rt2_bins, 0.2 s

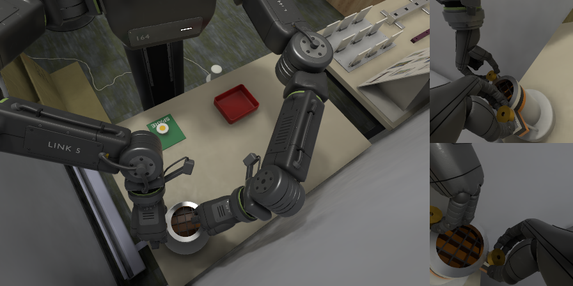R 569 -162 168, -1 0 -100, 96 -29 -1, 23, tips 13 20 105, 20 56 106, 5 56 105, -8 34 55, -18 33 50. L 585 -52 168, -1 0 -100, 11 99 0, 22, tips 12 -22 104, 20 -56 106, 6 -57 106, -8 -34 56, -18 -33 50. Base. Camera 640 -125 722, -35 24 -90, 38 92 10

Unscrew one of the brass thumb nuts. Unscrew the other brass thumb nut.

0 128 128 127 128 128 162 235 129 135 127 128 128 128 128 127 127 128 128 127 128 128 127 128 128 128 128 127 161 193 128 128 128 128 129 128 128 129 128 128 128 128 128 128 128 128 128 128
